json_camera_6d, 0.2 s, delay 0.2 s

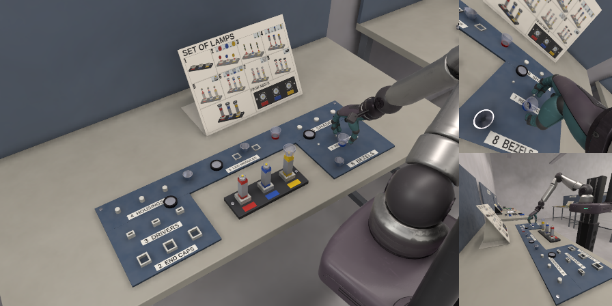R 369 -58 1352, 3 71 70, -52 -59 62, 47, tips 15 16 124, 24 78 125, 6 78 125, -10 40 66, -21 39 60. Camera 962, -3 -71 -70
{"arm": {"position": [0.369, -0.058, 1.352], "rotation": [-0.854, 0.381, -0.354, -0.519, -0.589, 0.620], "gripper": 0.047, "thumb": [0.015, 0.016, 0.124], "index": [0.024, 0.078, 0.125], "middle": [0.006, 0.078, 0.125], "ring": [-0.010, 0.040, 0.066], "little": [-0.021, 0.039, 0.060]}}

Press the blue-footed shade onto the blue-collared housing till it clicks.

{"arm": {"position": [0.369, -0.053, 1.357], "rotation": [-0.854, 0.381, -0.353, -0.519, -0.589, 0.619], "gripper": 0.033, "thumb": [0.015, 0.023, 0.124], "index": [0.024, 0.069, 0.125], "middle": [0.006, 0.070, 0.125], "ring": [-0.010, 0.040, 0.065], "little": [-0.021, 0.039, 0.060]}}
